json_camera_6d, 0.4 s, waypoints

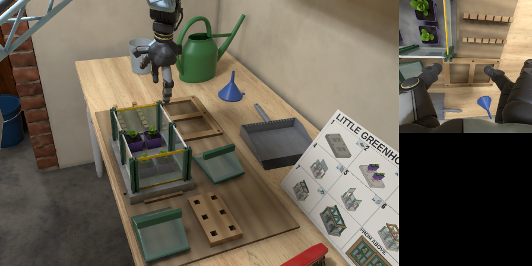R -137 -165 1232, -13 76 63, -38 -63 68, 97, tips 0 -66 176, 30 124 157, 0 54 178, -30 125 157. Base. Camera 787, 6 -82 -57
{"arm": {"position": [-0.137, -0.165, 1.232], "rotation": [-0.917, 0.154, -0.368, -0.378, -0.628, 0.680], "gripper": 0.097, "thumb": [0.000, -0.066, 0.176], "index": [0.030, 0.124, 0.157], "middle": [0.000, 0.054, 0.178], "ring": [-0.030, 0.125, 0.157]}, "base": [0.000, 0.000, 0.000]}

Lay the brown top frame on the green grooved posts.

{"arm": {"position": [-0.090, -0.168, 1.292], "rotation": [-0.920, 0.148, -0.362, -0.373, -0.605, 0.703], "gripper": 0.066, "thumb": [0.000, -0.053, 0.176], "index": [0.030, 0.125, 0.157], "middle": [0.000, 0.035, 0.162], "ring": [-0.030, 0.124, 0.157]}, "base": [0.000, 0.000, 0.000]}
